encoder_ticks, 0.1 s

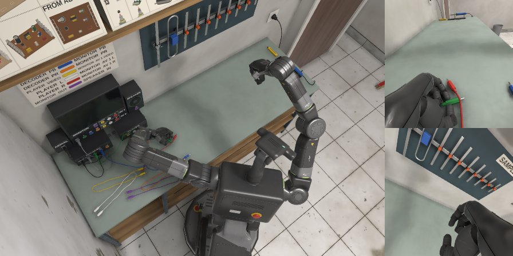R joints 149 0 -71 45 -83 99 -154, 501 58 527, 0 0 -100, 87 50 0, 8, tips 18 31 106, 18 64 108, 7 43 74, -10 40 66, -22 39 60. L joints 6 113 -44 102 7 42 99, 349 432 -4, -20 -46 -87, -92 39 0, 1, tips 18 -34 106, 19 -58 108, 6 -43 74, -10 -40 66, -21 -39 59. Torso joints 136. Base. Camera -344 288 1604, 45 1 -89, 15 -99 6
3742,2043,1239,2565,1109,3169,290,8,18,31,106,18,64,108,7,43,74,-10,40,66,-22,39,60,2117,3335,1552,3205,2132,2529,3171,1,18,-34,106,19,-58,108,6,-43,74,-10,-40,66,-21,-39,59,136,0,0,2048

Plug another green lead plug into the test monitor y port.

3743,2043,1239,2564,1109,3169,290,8,18,31,106,18,64,108,7,43,74,-10,40,66,-21,39,60,2114,3333,1554,3199,2131,2533,3173,0,19,-43,102,20,-49,103,6,-43,72,-10,-40,63,-21,-39,56,136,0,0,2048
